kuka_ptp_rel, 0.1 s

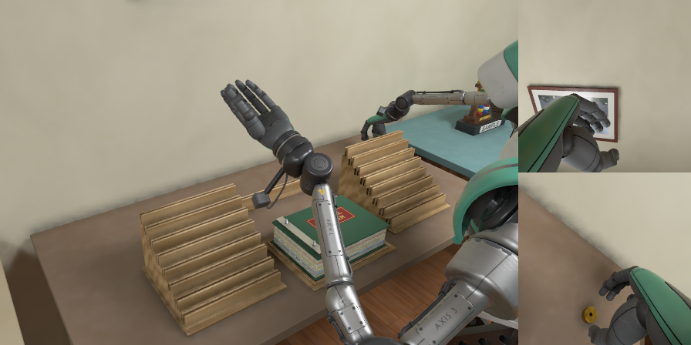R joints 80 75 -91 61 87 -38 12, 542 -626 50, -1 0 -100, 93 -37 -1, 46, tips 15 17 124, 23 77 125, 6 78 125, -10 40 66, -21 39 60. L joints 34 56 -19 129 -16 -31 -66, 558 232 470, 65 23 73, -62 71 33, 34, tips 15 -22 125, 21 -71 125, 4 -72 126, -13 -72 121, -28 -74 110. Torso joints 255. Base. Camera 84 864 738, 47 -74 -48, -84 -55 2

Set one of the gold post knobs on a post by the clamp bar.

R: PTP_REL {A1 -0.16, A2 -0.14, A3 0.00, A4 -0.24, A5 0.16, A6 0.15, A7 -0.15}
R: GRIP(46.2)
L: GRIP(34.0)
